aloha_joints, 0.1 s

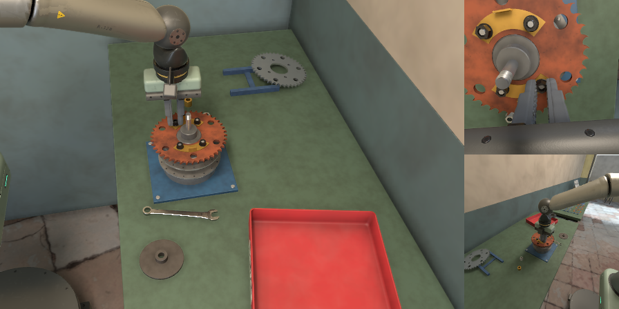R joints 19 25 33 95 -14 65 112, 552 55 124, 0 0 -100, -100 7 0, 11. Torso joints 426. Camera 487 -669 777, 18 66 -73, 97 -22 4
[0.328, 0.431, 0.572, 1.656, -0.251, 1.126, 1.947, 0.10, 0.426]

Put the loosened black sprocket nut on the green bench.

[0.408, 0.456, 0.686, 1.655, -0.310, 1.141, 1.535, 0.00, 0.426]
